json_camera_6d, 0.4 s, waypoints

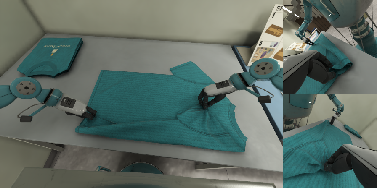R 285 50 522, -3 69 72, -98 -18 13, 0, tips 14 41 125, 21 46 124, 5 51 126. L -235 99 508, 8 51 86, -99 -6 13, 9, tips 16 -38 123, 20 -63 125, 4 -61 125. Base. Head 3 56. Camera 494, 0 -56 -83
{"right": {"position": [0.285, 0.050, 0.522], "rotation": [-0.219, 0.697, -0.683, -0.975, -0.179, 0.130], "gripper": 0.000, "thumb": [0.014, 0.041, 0.125], "index": [0.021, 0.046, 0.124], "middle": [0.005, 0.051, 0.126]}, "left": {"position": [-0.235, 0.099, 0.508], "rotation": [-0.116, 0.860, -0.498, -0.990, -0.061, 0.126], "gripper": 0.009, "thumb": [0.016, -0.038, 0.123], "index": [0.020, -0.063, 0.125], "middle": [0.004, -0.061, 0.125]}, "base": [0.000, 0.000, 0.000], "head": [0.055, 0.978]}

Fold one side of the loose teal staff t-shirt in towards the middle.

{"right": {"position": [0.285, 0.050, 0.522], "rotation": [-0.219, 0.698, -0.682, -0.975, -0.179, 0.130], "gripper": 0.000, "thumb": [0.020, 0.078, 0.105], "index": [0.018, 0.025, 0.112], "middle": [0.005, 0.036, 0.118]}, "left": {"position": [-0.233, 0.097, 0.506], "rotation": [-0.116, 0.859, -0.498, -0.990, -0.061, 0.126], "gripper": 0.000, "thumb": [0.017, -0.057, 0.116], "index": [0.020, -0.051, 0.121], "middle": [0.004, -0.054, 0.122]}, "base": [0.000, 0.000, 0.000], "head": [0.057, 0.977]}
